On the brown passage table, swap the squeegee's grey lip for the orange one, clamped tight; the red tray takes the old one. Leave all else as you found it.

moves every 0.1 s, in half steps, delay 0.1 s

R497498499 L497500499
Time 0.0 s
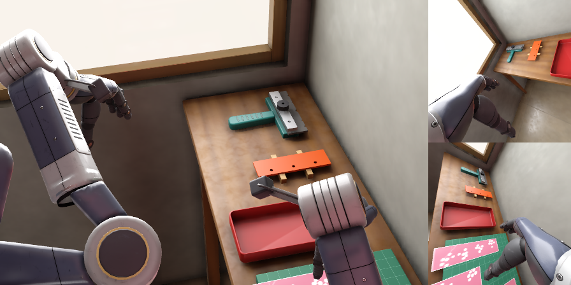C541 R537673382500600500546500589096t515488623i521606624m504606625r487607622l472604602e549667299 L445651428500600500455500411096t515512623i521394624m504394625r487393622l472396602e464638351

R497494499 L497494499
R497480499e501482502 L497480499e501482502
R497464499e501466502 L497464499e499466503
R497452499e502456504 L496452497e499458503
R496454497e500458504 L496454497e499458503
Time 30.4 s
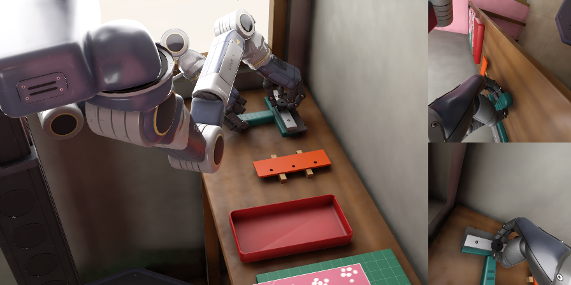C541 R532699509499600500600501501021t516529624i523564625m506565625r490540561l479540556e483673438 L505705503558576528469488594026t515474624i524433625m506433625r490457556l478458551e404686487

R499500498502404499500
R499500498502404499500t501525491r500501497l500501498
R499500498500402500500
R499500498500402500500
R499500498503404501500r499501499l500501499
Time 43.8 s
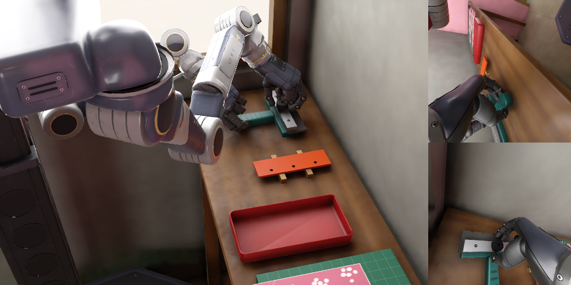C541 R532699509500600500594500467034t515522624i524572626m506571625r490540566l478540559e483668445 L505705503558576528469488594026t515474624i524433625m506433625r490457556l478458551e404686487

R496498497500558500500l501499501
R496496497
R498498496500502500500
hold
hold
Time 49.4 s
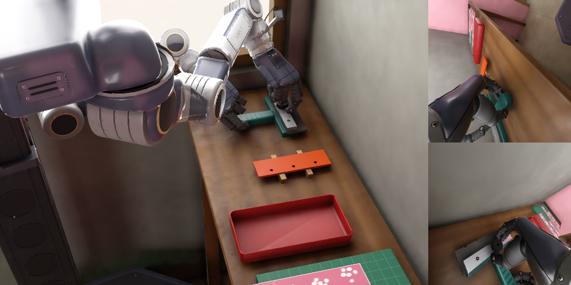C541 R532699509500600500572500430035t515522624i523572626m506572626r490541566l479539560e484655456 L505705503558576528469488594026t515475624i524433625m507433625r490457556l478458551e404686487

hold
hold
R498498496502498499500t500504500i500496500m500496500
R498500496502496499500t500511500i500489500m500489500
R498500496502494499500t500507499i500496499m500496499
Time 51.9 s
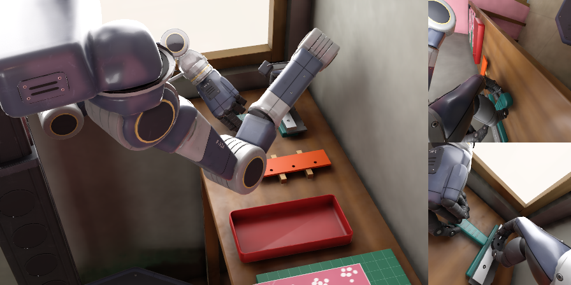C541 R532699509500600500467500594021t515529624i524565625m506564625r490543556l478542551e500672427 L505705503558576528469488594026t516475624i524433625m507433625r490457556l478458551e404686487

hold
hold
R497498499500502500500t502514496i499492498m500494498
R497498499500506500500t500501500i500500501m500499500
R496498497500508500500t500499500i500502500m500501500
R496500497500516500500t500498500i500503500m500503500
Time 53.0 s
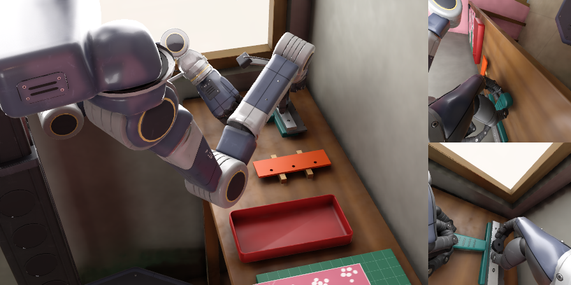C541 R532699509500600500521500598034t515522624i524571626m506570625r490541558l478541552e490678424 L505705503558576528469488594026t516475624i524433625m507433625r490457556l478458551e404686487

R500498500499598498500l500500503
R500498500499598498500r500500502l500500502
R500498500499598498500
R500498500499598498500r500500502l500500502
R500496500499598498500r500500502
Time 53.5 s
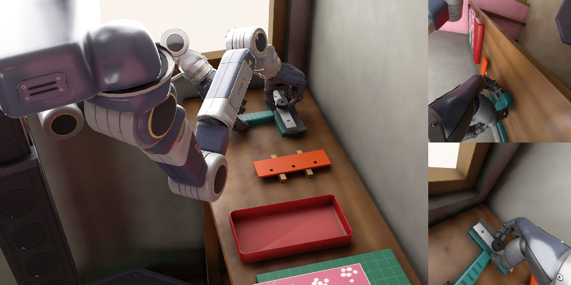C541 R532699509499600500591501541034t515522624i524571626m506571625r490540563l478540557e483678430 L505705503558576528469488594026t516475624i524433625m507433625r490457556l478458551e404686487

R499496498499598498500r500500502 Lt502467487m498517493
R499498498500596500500r500500502
R499498498500596500500l501499501
R499496498499590498500
R496496497499556498500
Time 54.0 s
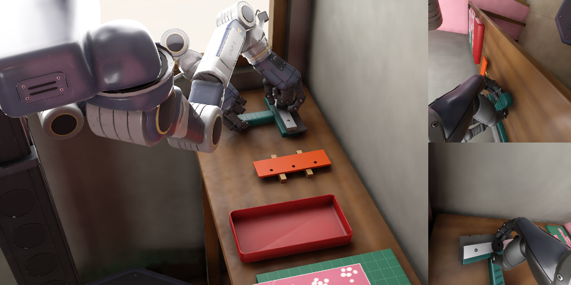C541 R532699509500600501587500451034t515522624i524571626m506571625r490540566l478540559e482663449 L505705503558576528469488594026t515475624i524433625m506433625r490457556l478458551e404686487

hold
hold
hold
hold
hold
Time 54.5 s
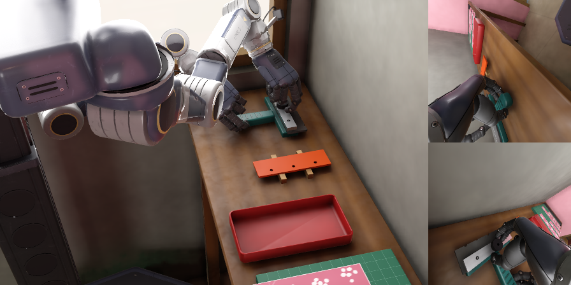C541 R531699509501600500572500431034t515522624i524571626m506571625r490540566l479539560e483656455 L505705503558576528469488594026t515475624i524433625m505433625r490457556l478458551e404686487

R501498497501498502500t500507501i500494500m500492500
R501498497501496502500t500511501m500490500
R501498497501494502500t500510500i500494500m500495500
R499498498500494500500t501502499i500498499
R499500498500490500500t501511496i499494498m500494497r500500499l500500499
R499500498502480499500t502521493i498489497m500489495r500500497l500500497
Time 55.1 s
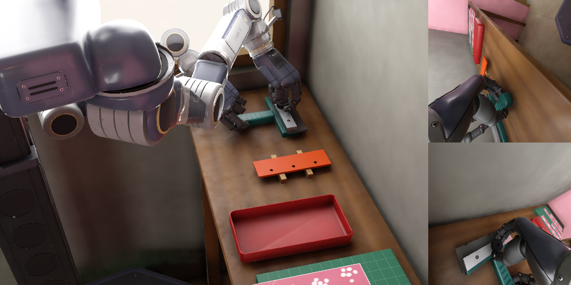C541 R532698509499600500575501434025t515526625i524566626m506566626r490540566l479539560e483657454 L505705503558576528469488594026t515475624i524433625m505433625r490457556l478458551e404686487

R501498497502452499500t503528490i498486496m500486494l501500497
R501498497502422499500m499488495r500500497
R501498497500408500500t502527490m499488495r500500497l501501497
R499498498500404500500
R499498498502404499500r500500497l500500498
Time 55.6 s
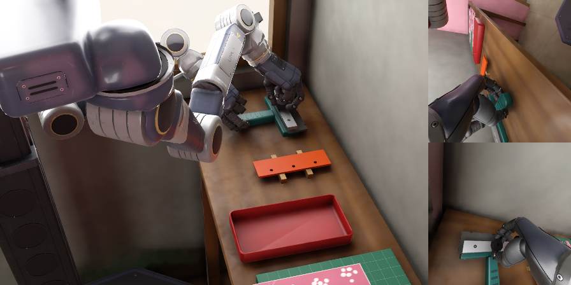C541 R532699509499600500598501482021t516528624i524565625m506563625r490540562l479539556e482670442 L505705503558576528469488594026t515475624i524433625m505433625r490457556l478458551e404686487

R499498498502406499500r500500497l500500498
R498498496501406497500
R498498496500404500500
R499498498500404500500r500501498l500501498
R499500498502406499500
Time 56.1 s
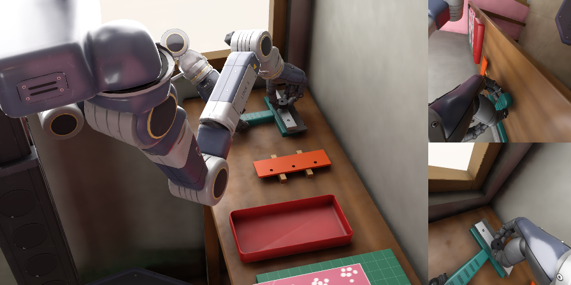C541 R532699509499600500574500568021t516529624i524565626m506564625r490540559l479540553e484679426 L505705503558576528469488594026t515474624i524433625m505433625r490457556l478458551e404686487

R499498498500406500500
R499498498500404500500t501526491i498486495r499501499l500501499
R499500498501404502500
R496498497501412502500
R496498497500446500500r500502499
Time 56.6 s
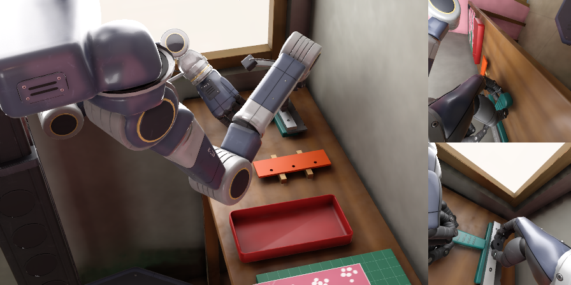C541 R532699509500600500492500600021t515528624i525565625m506564625r490541556l478541551e495675426 L505705503558576528469488594026t515474624i524433625m505433625r490457556l478458551e404686487

R498498496500480500500
hold
hold
R497498499
hold
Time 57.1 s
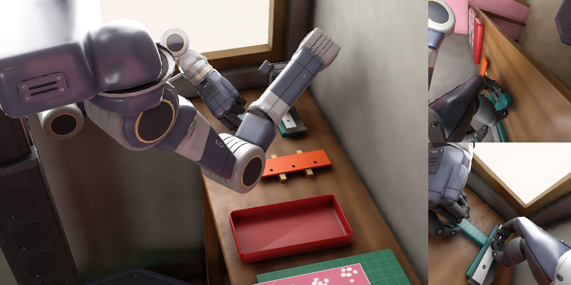C541 R532699509500600500468500595021t514528624i525565625m506564625r490543556l478542551e500672428 L505705503558576528470488595026t515475624i524433625m505433625r490457556l478458551e404686487

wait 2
R499498498500502500500t501514496i499493498m500494498
R499498498500504500500t501500500i500499500m500499500
R496498497500508500500t500499500i500502500m500501500
R496498497500516500500t500498500i500503500m500503500
R499500498500546500500t500497500i500504500m500504500
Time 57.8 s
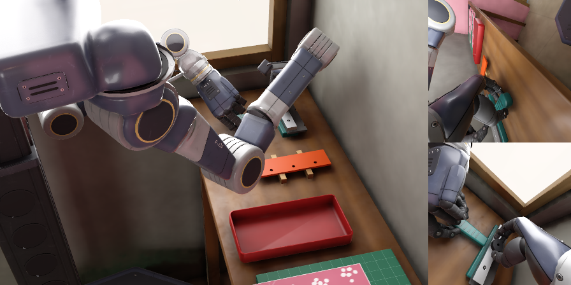C541 R532698509500600500471500596025t514526625i525566625m506565626r490543556l478542551e499672427 L505705503558576528469488594026t515475624i524433625m505433625r490457556l478458551e404686487

R499500498500580500500t501495500i500505500m500505500r500499502l500499501
R496498497500594500500t501496500i499503500r500498506l501498505
R499498498500596500500t501498500i499502500r500499504l500499504
R500498500499596498500r500497504l501498504
R500498500499596498500t500501500r500499505l500499504
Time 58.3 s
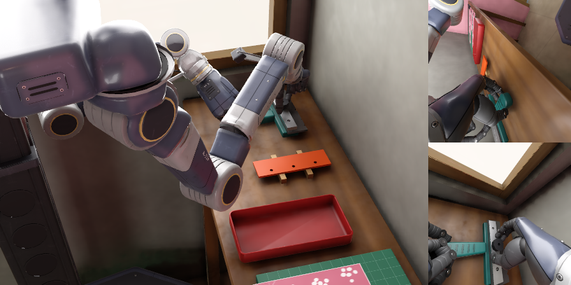C541 R532699509499600500540500592035t515521624i524571625m506571626r490541560l478540554e488679423 L505705503558576528469488594026t515475624i524433625m505433625r490457556l478458551e404686487

R499500498499596498500
R500498500499596498500r500501503l500501503
R500498500500596500500r500500502l501500502
R499498498500596500500r500500501
R499498498497596499500
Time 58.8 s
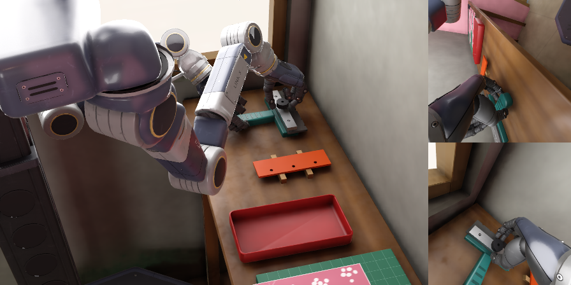C541 R532699509499600501597501524034t515522624i524571625m506571626r490540565l479539559e483676432 L505705503558576528469488594026t515475624i524433625m505433625r490457556l478458551e404686487

R499498498497598499500
R497498499498598501500
R497496499498588501500
R497496499500554500500
hold
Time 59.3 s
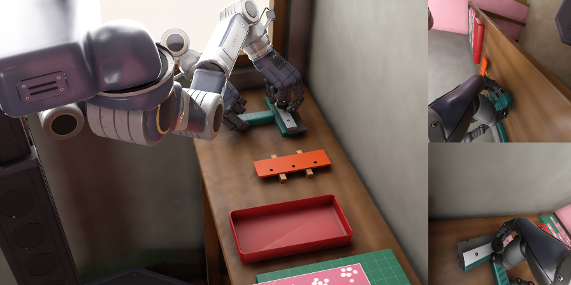C541 R532699509500600500578501438034t515522624i524571625m506571626r490540566l479539560e483659453 L505705503558576528469488594026t515475624i524433625m505433625r490457556l478458551e404686487

R498498496500502500500
hold
hold
hold
R500498496500498500500t500509500i500492500m501495500
R500498496500496500500t500511500i500489500
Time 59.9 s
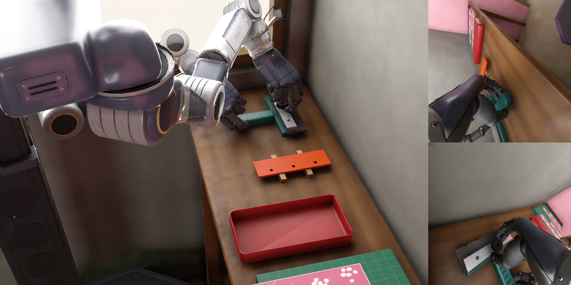C541 R532698509500600500573500432034t515522624i524571625m506571626r490540566l479539560e483656455 L505705503558576528469488594026t515475624i524433625m505433625r490457556l478458551e404686487

R500500496500494500500t500505500i500495500m500494500
R498500496500494500500t500499500m500494500
R498500496500490500500t500507498i499495499m500498499
R499500498500480500500t501518495i499490497m500494497r500500498l500501498
R499500498500452500500t502527491i498486496m499491495r500500497l500500497
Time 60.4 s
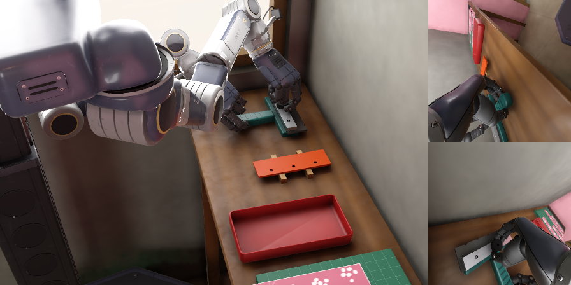C541 R532698509500600500577500436025t515526625i524565626m507565626r490540566l479539560e483658453 L505705503558576528469488595026t515475624i524433625m505433625r490457556l478458551e404686487

R501500497500422500500t501522494i498488497m499492497r500500497l501500497
R500500496502408499500t502523493r500500497l501500497
R498500496502406499500t502525492i498487496m500491497r500500497
R499500498500406500500t502527490i498485495m500490496r500500497l500500498
R499500498500406500500t502528489i498483494m500489495r500500497l500500498
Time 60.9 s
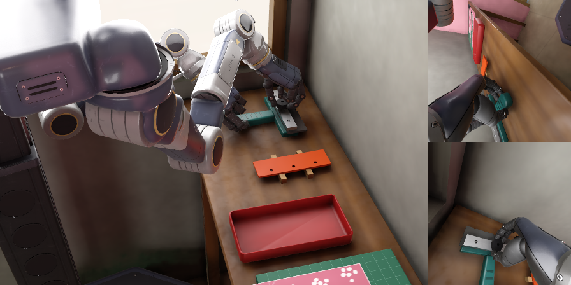C541 R532698509500600500600500501022t515528625i524565626m506565625r490540561l479539555e482673437 L505705503558576528469488594026t515475624i524433625m505433625r490457556l478458551e404686487

R499500498500404500500l500500498
R499500498500404500500t502527490r500501497l500501498
R499500498500406500500
R498500496500406500500
R498500496501406502500t503528490i497484495r499501499l500501499
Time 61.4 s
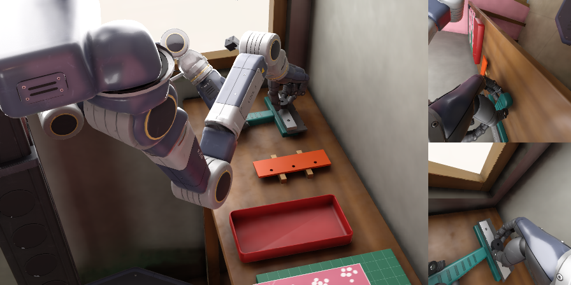C541 R532698509500600499560500580021t514528624i525565626m506565625r490541557l479540552e486679424 L505705503558576528469488594026t515475624i524433625m505433625r490457556l478458551e404686487

R499500498501406502500 Lt501467488m500516494
R499500498500404500500
R498500496500412500500t504528490r500502499l500501499
R498500496501446502500
hold
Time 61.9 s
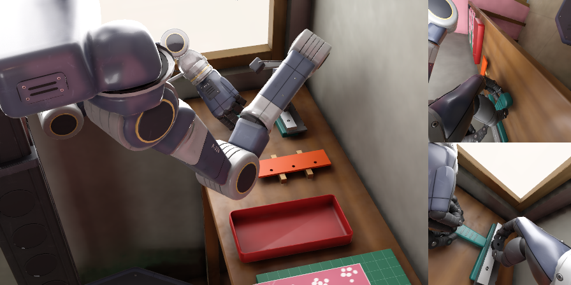C541 R532698509500600500476500597021t514529624i524565626m506565625r490542556l478541551e498673427 L505705503558576528469488594026t515475624i524433625m506433626r490457556l478458551e404686487

R496500497500496500500
hold
hold
R497500499500504500500t503521493i498488496m500492497
R497500499500506500500t501507498i499496499m500497499
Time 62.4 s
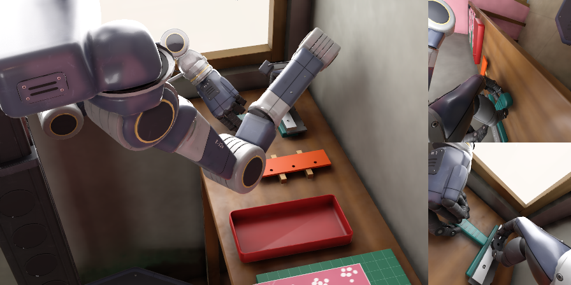C541 R532698509500600500468500595021t514529624i524565626m506565625r490543556l478542551e500672428 L505705503558576528469488594026t515475624i524433625m506433626r490457556l478458551e404686487

R496500497499508498500t500499500i500501500m500501500
R498500496499516498500t500498500i500502500m500502500
R499500498500546500500t500498500i500503500m500503500
R499500498500578500500t500497500i500504500m500504500
R497498499500592500500t501496500i500506500m500506500r500498504l500498504
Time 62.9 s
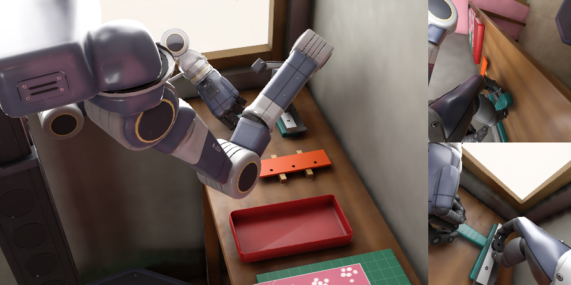C541 R532698509500600500480500598026t514526624i524567626m506567625r490543556l478542551e496675425 L505705503558576528469488594026t515475624i524433625m506433626r490457556l478458551e404686487

R497498499500596500500i500504500m500504500r500499504l500499503
R500498500499596498500m500501500r500498507l501498506
R500496500499596498500i499500499r500500504l501500503
R500498500499596498500r500500503l500500503
R500498500499594498500r500500502l500500502
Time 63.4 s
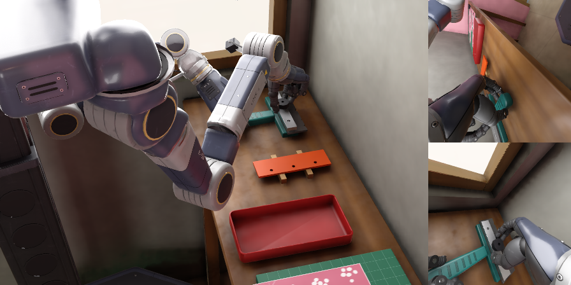C541 R532699509499600500570501571035t515522624i524572626m506572625r490541563l479540556e485679425 L505705503558576528469488594026t515475624i524433625m506433626r490457556l478458551e404686487

R499498498499594498500r500500502
R499496498499596498500
R500496500499596498500r500499501l501500501
R500498500500596500500r500499501
R499498498500596500500
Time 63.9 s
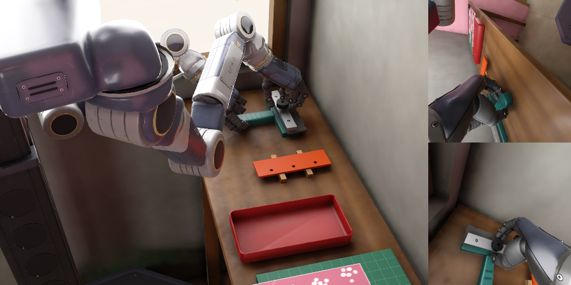C541 R532699509500600500599500488035t515522624i523572625m506572625r490541565l478540559e483672440 L505705503558576528469488594026t515475624i524433625m506433626r490457556l478458551e404686487

R497496499498588501500l500499501
R496496497500552500500
R498496496500518500500
hold
hold
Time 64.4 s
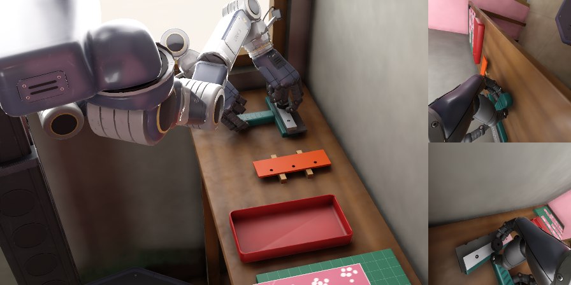C541 R532699509500600500575500434035t515522624i523572625m506572625r490540566l479539560e483657454 L505705503559576528469489594026t515475624i524433625m506433626r490457556l478458551e404686487

hold
hold
R499500498499496498500t500509500i500493500m500492500
Rt500511500i500489500m500489500
R499498498502496499500t500502500i500498501m500499500
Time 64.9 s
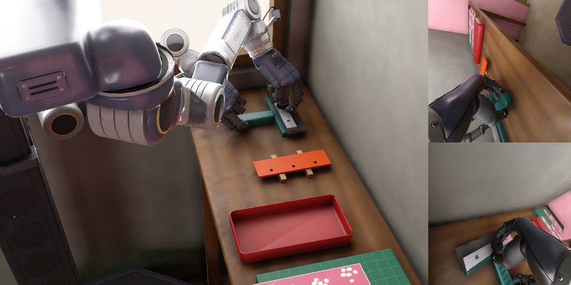C541 R532699509500600499575499434028t515526625i523568625m506568625r490540566l479539560e483657454 L505705503558576528469489594026t515475624i524433625m506433626r490457556l478458551e404686487

R499498498502494499500t501507497i500500499m500499498r500500499l500500499
R499500498500490500500t502518494i499496498m499494496r500500497l501500497
R499498498500480500500t503526491i499490496m499489495
R501498497500444500500t502523492i499489497r500500497l501501497
R501498497500410500500t502523492i499488497m500488496r500500497l501500497 Lt503467487
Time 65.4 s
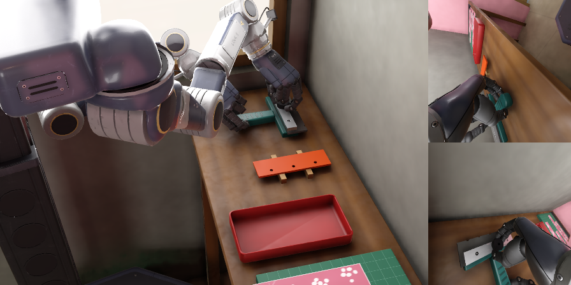C541 R532699509500600500585500447022t516529624i524567625m506566624r490540563l479539557e483660452 L505705503559576528469489594026t515475624i524433625m506433626r490457556l478458551e404686487

R500498496500396500500l501500498
R500498496500392500500i498489497r500500497l500500498
R499498498500392500500t501524492l500500498
R499498498500392500500
R499498498502390499500r500501498l500501498
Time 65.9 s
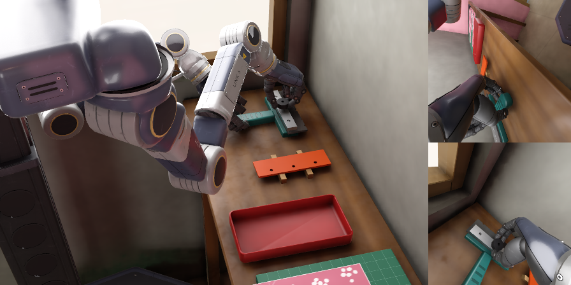C541 R532699509500600499590500543022t516529624i523566625m506565624r490540559l479539554e483677431 L505705503558576528469489595026t515475624i524433625m506433626r490457556l478458551e404686487

R499498498503392501500
R499498498501392502500
R500498500501392502500r499501499l500501499
R500500500501392502500
R499498498501398502500
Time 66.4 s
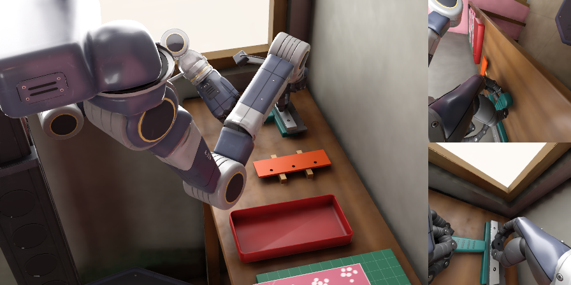C541 R532699509501600500509500600022t516529624i523566625m506566625r490541557l479541552e491678424 L505705503558576528469488594026t516475624i524433625m506433626r490457556l478458551e404686487

R499498498501436502500t500524492r500501499l500501499
hold
hold
hold
hold
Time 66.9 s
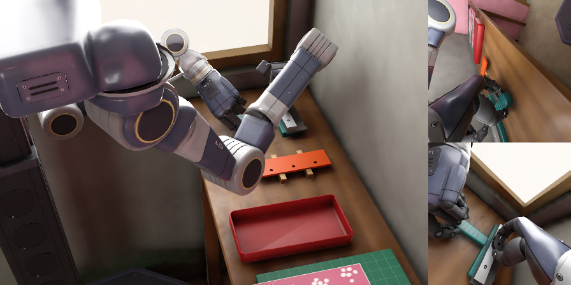C541 R532698509500600500471500596022t515529624i523566625m506566625r490542556l478542551e499672427 L505705503558576528469488594026t516475624i524433625m506433626r490457556l478458551e404686487

R499498498500502500500t500518494i499491498m500491497r500501500
R499498498500504500500t500506498i500497499m500497499
R499498498500508500500t500499500i500501500m500501500r500499500
R499498498500516500500t500498500i500502500m500502500r500499500
R497500499500546500500t500497500i500503500m500503500e466522490
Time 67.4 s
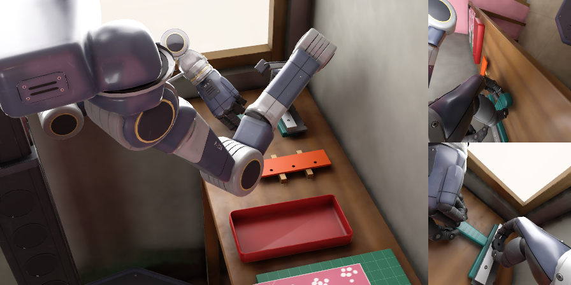C541 R532698509500600500476500597025t514527624i523567625m506567625r490542556l478542551e499673427 L505705503558576528469488594026t516475624i524433625m506433626r490457556l478458551e404686487

R499500498499576498500t500497500i500504500m500503500
R496498497499590498500i500503500m500503500
R497498499502592499500t500497500i500501500m500501500r500499502l500498503
R497498499502592499500t501498500m500501500r500499506l500499503
R499498498499594498500r500499505l501498506
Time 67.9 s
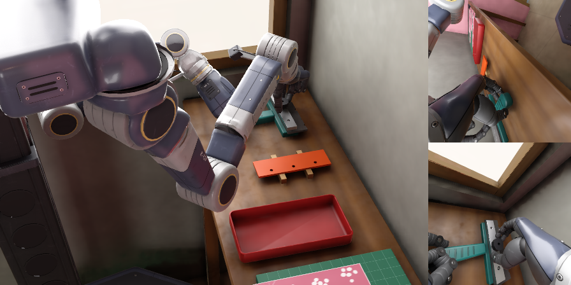C541 R532698509500600500548500587033t514523624i523571625m506571625r490541557l478541552e488679423 L505705503558576528469488594026t516475624i524433625m506433626r490457556l478458551e404686487

R500498500499594498500l501499503
R498498501500592500500r500500502
R497500499500592500500r500500502l500500502
R499498498499594498500r500500502
R499498498499594498500i500501500r500500502
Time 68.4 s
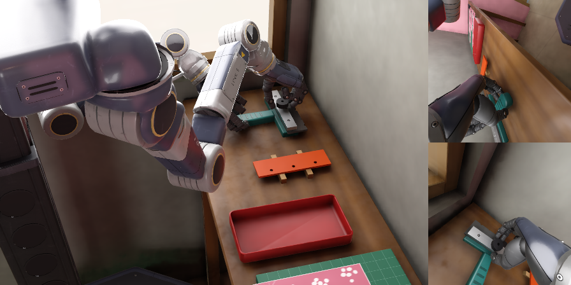C541 R532699509500600501599500517034t515523624i523571625m506571625r490540563l478539557e483677432 L505705503558576528469488594026t516475624i524433625m506433626r490457556l478458551e404686487

R500498500498592501500r500500502l500500502
R499498498498592501500r500500502
R497496499499586498500
R496496497499554498500
hold
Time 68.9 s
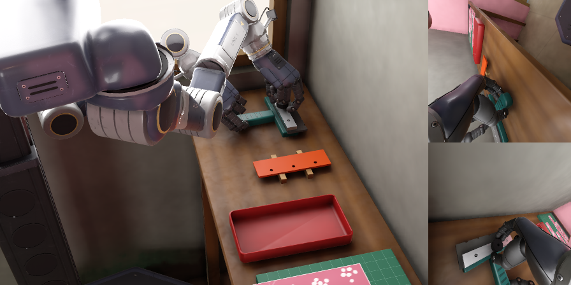C541 R532698509501600500579499438034t515523624i524572625m506571625r490540566l478539559e482660452 L505705503558576528469488594026t515475624i524433625m506433626r490457556l478458551e404686487

hold
Rl501500500
hold
hold
R498498501501498502500t500507500i500492500m500492500
R498498501503496501500t500502500i500499500m500499500
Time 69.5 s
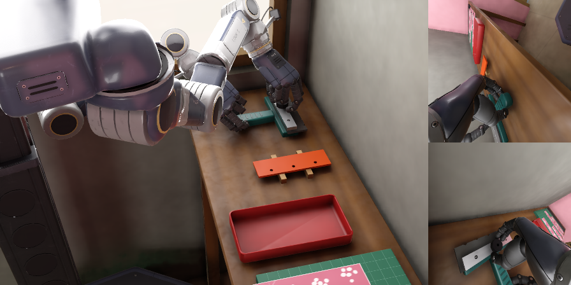C541 R532698509500600500577499436034t515523624i524572625m506571625r490540566l479539559e483658454 L505705503558576528469488594026t515475624i524433625m506433626r490457556l478458551e404686487

R500498500502494499500t501511498i500496499m500495498r500500499l500500499
R499498498500494500500t500498500i500496500m500495500r500500501l500500501
R498498496500490500500i500497501m500496501l500500501
R500498496500480500500t500502500i500501500m501500500
R499500498500448500500t501514497i499497499m500497498r500500498l500500498
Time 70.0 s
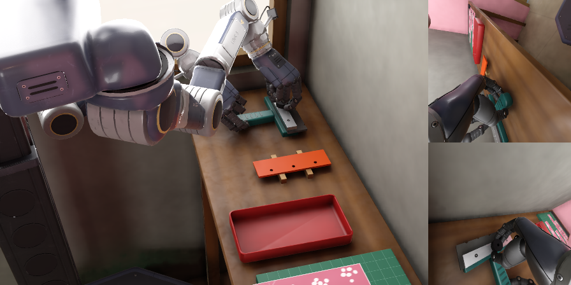C541 R532698509500600500582500443026t515525624i524566626m506565626r490540566l479539560e482660452 L505705503558576528469488594026t516475624i524433625m506433626r490457556l478458551e404686487

R499500498500414500500t502524493i499492497m500492496r500500497
R500500496500400500500i499490497m499490496l501500497
R500500496500398500500t501523492i499488496m500489495r500500497l501500497
R501500497502398499500r500500497
R499500498502396499500t500524492i498487497m500489496r500500497l500500498
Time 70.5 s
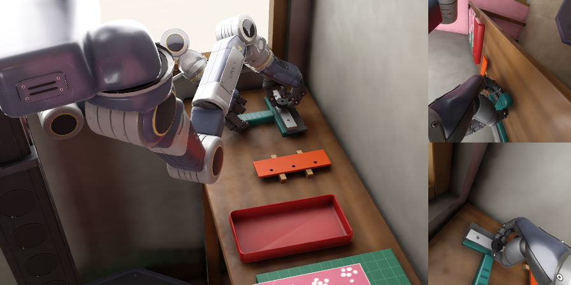C541 R531698509500600500599500513022t517529624i524566625m506565624r490540563l479539557e482675436 L505705503558576528469488594026t516475624i524433625m506433626r490457556l478458551e404686487

R499498498500396500500r500500497l500500498
R499500498500398500500
R499500498503398501500i498487496r500501497l500501498
R499500498501396502500
R500500500500396500500
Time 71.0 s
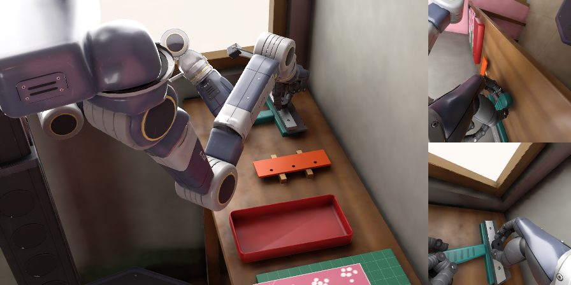C541 R531698509500600500543500590021t516529624i524566625m506565625r491540559l479540554e487679424 L505705503558576528469488594026t516475624i524433625m506433626r490457556l478458551e404686487

R499500498502404499500r499501498l500501498
R499500498503440501500
hold
Ri498488496r500502499
R499498498500500500500
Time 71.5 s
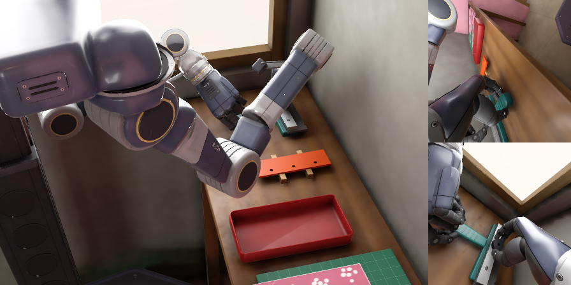C541 R532698509500600501479499598021t516529624i524566625m506565625r490542556l478541551e497673427 L505705503558576528469488594026t516475624i524433625m506433626r490457556l478458551e404686487

hold
hold
R499492498
R499484498
R499476498
R499474498
